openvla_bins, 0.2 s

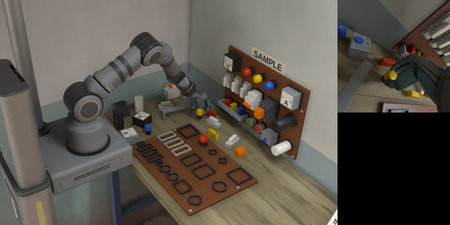R 130 -7 1863, 0 83 56, 99 -9 13, 22, tips 13 21 104, 18 56 105, 3 56 105. Base. Camera 1081, 0 -83 -56

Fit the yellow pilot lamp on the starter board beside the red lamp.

132 131 98 128 146 140 25 128 128 128 128 128 128 128 128 128 128 128 128
